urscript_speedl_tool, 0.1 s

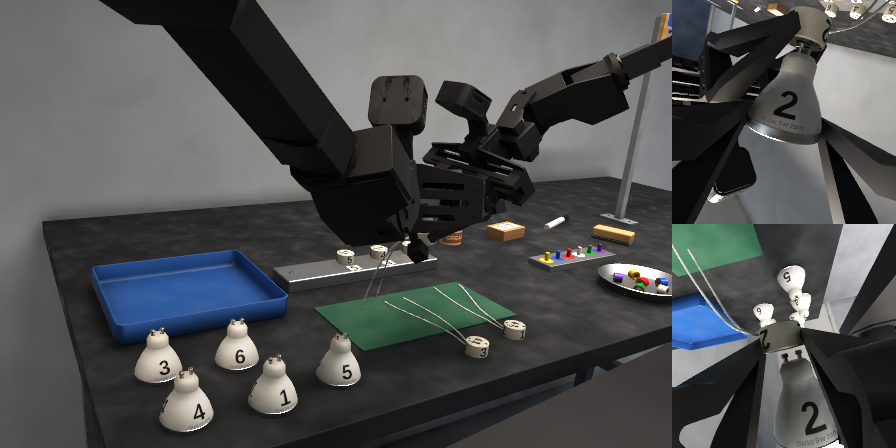R 118 191 644, -64 66 -39, 53 1 -85, 27. L 104 141 625, 33 8 94, -94 10 32, 48. Camera 347, 2 29 96, 100 -6 0

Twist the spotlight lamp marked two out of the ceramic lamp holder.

speedl(in_tool([0.000, 0.000, 0.000, 0.00, 0.00, 0.00]), a=5) # right
rq_move(169) # right
speedl(in_tool([0.012, 0.010, -0.030, -0.03, 0.05, 0.00]), a=5) # left
rq_move(85) # left
